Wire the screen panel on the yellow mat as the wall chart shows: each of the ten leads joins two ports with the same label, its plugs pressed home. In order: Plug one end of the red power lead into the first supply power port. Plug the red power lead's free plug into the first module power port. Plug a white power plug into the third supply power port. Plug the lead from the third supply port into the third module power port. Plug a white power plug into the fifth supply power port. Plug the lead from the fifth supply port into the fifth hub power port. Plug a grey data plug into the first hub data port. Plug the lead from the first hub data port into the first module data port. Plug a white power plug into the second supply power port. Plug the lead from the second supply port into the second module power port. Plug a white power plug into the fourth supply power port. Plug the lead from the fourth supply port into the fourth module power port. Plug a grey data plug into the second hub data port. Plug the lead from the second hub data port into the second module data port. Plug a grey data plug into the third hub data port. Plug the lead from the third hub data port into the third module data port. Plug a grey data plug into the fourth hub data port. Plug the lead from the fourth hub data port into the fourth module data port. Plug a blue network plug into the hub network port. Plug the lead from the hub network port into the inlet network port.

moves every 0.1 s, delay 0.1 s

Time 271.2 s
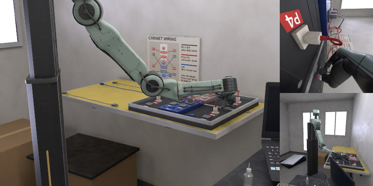C514 R617618678563556554443487581006t517538647i523573650m508554575r487551567e515581620

R501499499
R501500500
R501501500
R500502500
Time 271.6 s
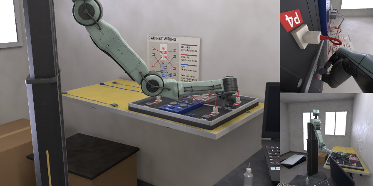C514 R617617678563555554443487581006t517538647i523573650m508554575r487551567e515581620

R500503500
hold
hold
hold
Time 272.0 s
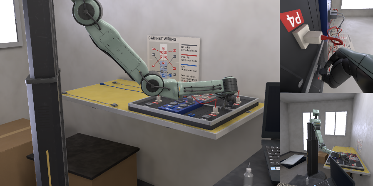C514 R617618678564555554443487581007t516538647i523574650m508554575r487551567e515581620

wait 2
R500501500
R500499500
R501498500500499501500
R501498499499496501500
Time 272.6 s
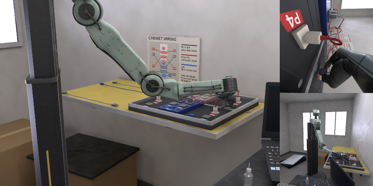C514 R617618678563556554443487581007t517537647i523574650m508554575r487551567e515581620

R501498499498494501500
R502499500498493502500
R501500500499494502500
R500499500499496501500
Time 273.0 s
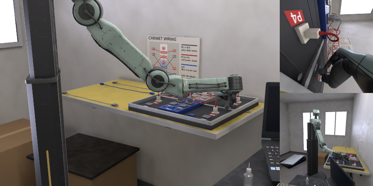C514 R617617678557558558436487576007t517537647i523574650m508554575r487551567e521576620

R500500500
hold
R500501500
R500502500
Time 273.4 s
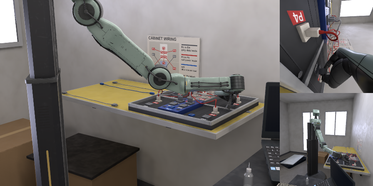C514 R617617678555559559434487574007t517537647i523574650m508554575r487551567e523574620

R500502500
R501503500
hold
hold
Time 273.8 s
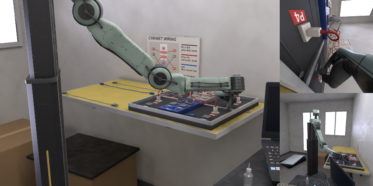C514 R617618678555559559434487574007t517537647i523574650m508554575r487551567e523574620

hold
Rt510536485i506462480
hold
hold
R500502501500499500500
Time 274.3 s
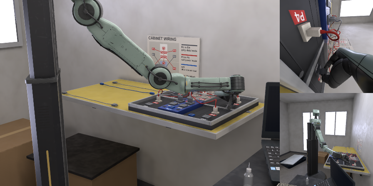C514 R617618678555559559434487574007t517537647i522574650m508554575r487551567e523573620

R500503501501498501500
R501505500502499502500
R501507500502500503500
R501509500501500503500
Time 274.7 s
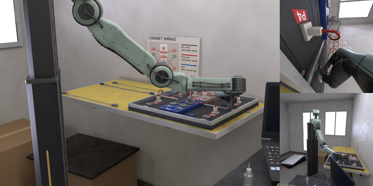C514 R617618678554558561433485573007t516537647i522573650m508554575r487551567e525571620

R501511501
R501510501
hold
hold
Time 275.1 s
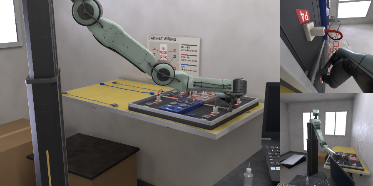C514 R617620678552558562433483573007t515537647i522574650m508554575r487551567e527569620

hold
R500505501498500498500
R499503501496500496500
R499502501496501497500
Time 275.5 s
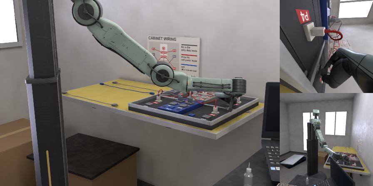C514 R617619678553558561433485573007t515537647i522574650m508554575r487551567e526570620

R499502501497501498500
hold
R500502501
hold
hold
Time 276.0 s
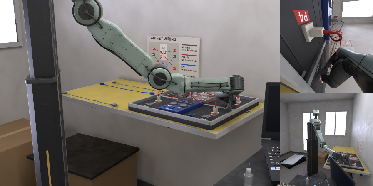C514 R617619678556559559433490574008t516537647i522573650m508554575r487551567e523574621

R500502500501500501500
R500503499502500502500
R501505499502500503500
R502506500502500503500
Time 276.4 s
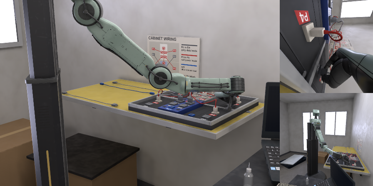C514 R617619678555558560433487573007t516537647i522573650m508554575r487551567e524573620

R501508500502500502500
R501508500501500502500
hold
hold
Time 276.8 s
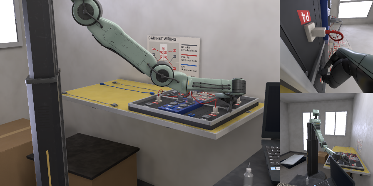C514 R617620678553558562433484573007t515537647i522574650m508554575r487551567e526570620

R500505501498500499500
R499503501496500497500
R499502501496501497500
R499501501498501498500
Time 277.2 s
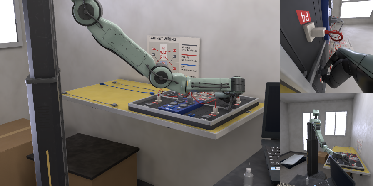C514 R617620678555558560433489573007t516537647i522573650m508554575r487551567e524572620

R499501500499500499500
hold
hold
Rt506520495i503480493
Rt499500500i500499500
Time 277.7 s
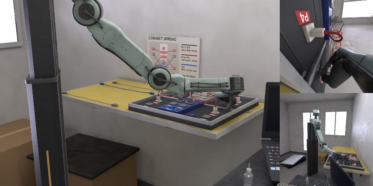C514 R617619678556558559433490574008t516537647i522573650m508554575r487551567e523574620

R499500500t500499500i500501500
hold
R500499500t501500499i500500499
Ri500501500
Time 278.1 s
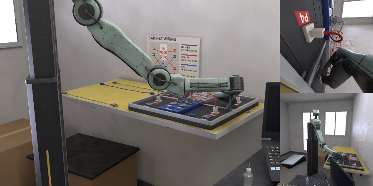C514 R616619678556559559433490574011t515534648i522575650m508554575r487551567e522574620

R499499499t501496500i499505500m500500501r500500501
Rt502495501i498507500m500499506r500498506
Rt503496501i499505500m500498509r500499506
Rt502499501i499502500m500498509r500499507
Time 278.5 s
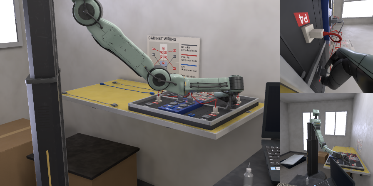C514 R616619677556559559433491574018t517530648i520581650m508553579r487550571e522575620

R499499500t502499500i500501500m500498505r500499506
R496496496t501500500m500500503r500499505
R492491492m499500502r500499503
R490483490m499501502r500500502
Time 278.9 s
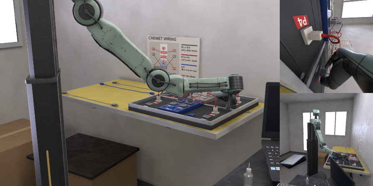C514 R615618677556559559433490574019t519529648i520583650m508551586r487549578e521576620

R488475492m500501502r500500501
R485472504500503500500m500501502
R482471518500505500500m500501502
R480472526500507500500
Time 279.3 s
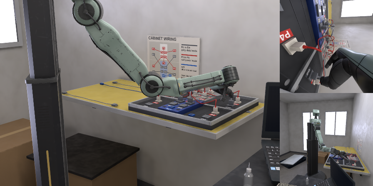C514 R609607675558559556435491576019t519529648i520583650m508552589r487549580e515582619

R480474529500510500500
R480475530500512500500
R477475534499514499500
R473476539499516499500
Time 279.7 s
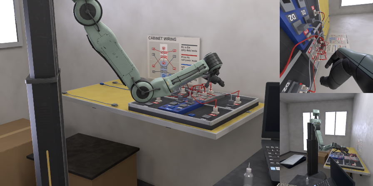C514 R601595688566560545449492586020t519529648i520583650m508552590r487549580e503589625

R470479543500517499500
R469483545500517499500
R470487544499517499500
R472491542499516499500
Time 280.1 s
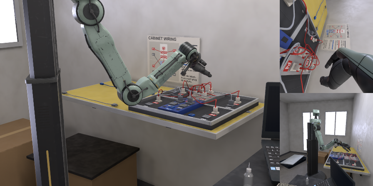C514 R588587706576560525473494596019t519529648i520583650m508552590r487549580e490595633

R472494541500515500500
R472497540500515500500
R473498540499515499500
R474499541499515499500
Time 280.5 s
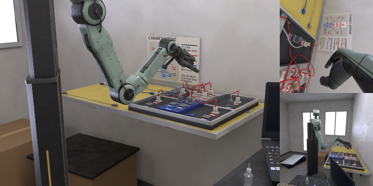C514 R576584723580560505497495600019t519529648i520583650m508552590r487549580e481597643

R474500541499515499500
R472502542499515499500
R471503544499516500500
R471505545498517500500
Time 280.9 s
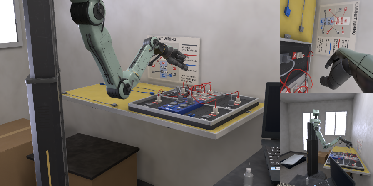C514 R564585741579559485521497598019t519529648i520583650m508552590r487549580e476594656

R471506546498517499500
R474508542499515499500
R477509537499514500500
R479509532499512500500
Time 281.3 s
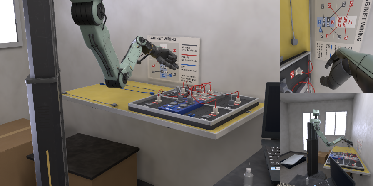C514 R553587757574558467542498591019t519529648i520583650m508552590r487549580e471585674

R482509528500510500500
R484511524500509500500
R485511523500509500500
R486510522500507500500
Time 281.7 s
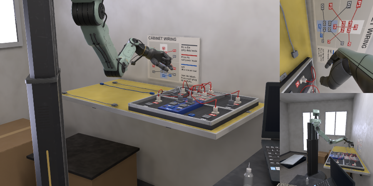C514 R543592770567557452559499581019t519529648i520583650m508552590r487549580e469574689

R487510520500505501500
R488510518500504501500
R490510517500503500500
R492512513
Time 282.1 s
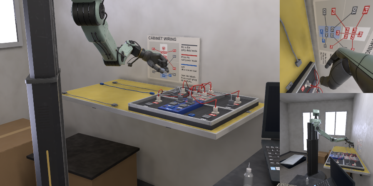C514 R537597779562557446566500575019t519529648i520583650m508552590r487549580e467562700

R495511508
R498507503
R500503500501500501500
hold
